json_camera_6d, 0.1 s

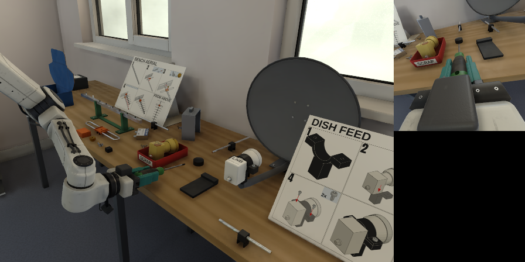R -143 131 890, 69 -12 72, 71 30 -63, 33. Base. Camera 526, 2 -92 -39
{"arm": {"position": [-0.143, 0.131, 0.890], "rotation": [0.145, -0.946, -0.291, 0.712, 0.304, -0.633], "gripper": 0.033}, "base": [0.000, 0.000, 0.000]}

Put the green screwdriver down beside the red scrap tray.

{"arm": {"position": [-0.143, 0.149, 0.902], "rotation": [0.102, -0.939, -0.329, 0.713, 0.299, -0.634], "gripper": 0.000}, "base": [0.000, 0.000, 0.000]}
